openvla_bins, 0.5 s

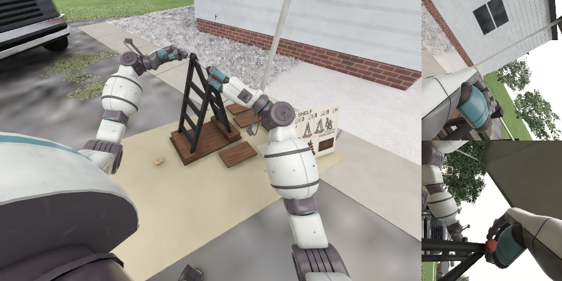R 25 -228 564, -47 -66 59, -67 -17 -72, 27, tips 21 33 152, 34 78 154, 9 81 154. L -116 -379 686, 88 29 -38, -47 66 -59, 0, tips 30 -55 100, 26 -58 152, 8 -54 93. Base. Head 34 50. Camera 1472, 0 -64 -77

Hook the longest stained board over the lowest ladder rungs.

128 128 128 128 128 128 25 128 128 128 128 128 128 128 128 128 116 107 131 128 128 128 0 128 128 128 128 127 128 128 128 128 128 128 128 128 128
